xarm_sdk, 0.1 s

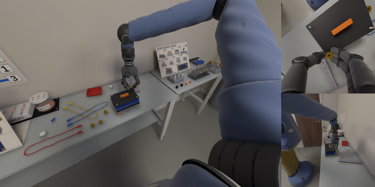R 720 -212 120, 0 0 -100, 51 86 0, 13, tips 0 -18 176, 15 17 178, -15 17 178. Base. Camera 134 -39 591, 69 -29 -66, -39 -92 0
arm.set_servo_cartesian([720.1, -211.9, 119.7, -179.8, -0.1, 149.6])
arm.set_gripper_position(73)
arm.move_thumb(0.0, -18.4, 176.4)
arm.move_index(15.2, 16.7, 177.7)
arm.move_middle(-15.2, 17.4, 177.7)
base.move(0.0, 0.0, 0.0)

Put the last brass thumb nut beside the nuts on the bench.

arm.set_servo_cartesian([721.6, -212.2, 120.5, -179.8, -0.2, 172.9])
arm.set_gripper_position(0)
arm.move_thumb(0.0, -7.7, 172.4)
arm.move_index(15.2, 9.7, 175.2)
arm.move_middle(-15.2, 10.7, 175.2)
